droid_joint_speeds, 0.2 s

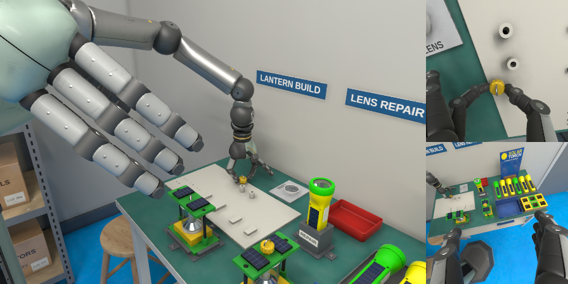R joints 115 78 -78 142 -69 10 -142, 457 -204 484, 53 43 -73, 60 -80 -3, 126, tips 0 -75 145, 23 74 147, 0 74 147, -23 74 147. L joints 76 56 -110 71 -56 1 133, 524 481 32, 2 1 -100, -90 -43 -3, 22, tips 0 21 145, 23 -98 133, 0 -19 146, -23 -98 133. Torso joints 843. Base. Camera 569 -464 587, -14 90 -41, 99 14 -2

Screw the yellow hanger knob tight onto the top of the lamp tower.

[0.00, 0.00, 0.00, 0.01, 0.00, 0.00, 0.00, 0.00, 0.000, 0.000, 0.000, 0.000, 0.000, 0.000, 0.000, 0.000, 0.000, 0.000, 0.000, 0.000, 0.08, 0.11, 0.03, 0.17, -0.05, -0.05, -0.01, 0.94, 0.000, -0.006, -0.002, 0.000, 0.023, 0.020, 0.000, 0.000, 0.000, 0.000, 0.011, 0.009, 0.000, 0.000, 0.000, 0.00]
